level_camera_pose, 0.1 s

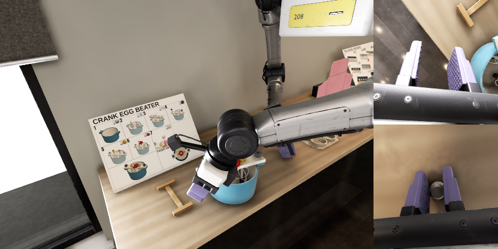R 370 533 722, 24 87 -44, -87 0 -48, 21. L -9 347 372, -47 87 16, 32 0 95, 38. Base. Camera 555, -5 44 90, 99 11 0
R592633430524587456413500452021 L498587343453587516532500595038 B500500500

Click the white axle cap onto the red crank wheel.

R592631430523587456412500452001
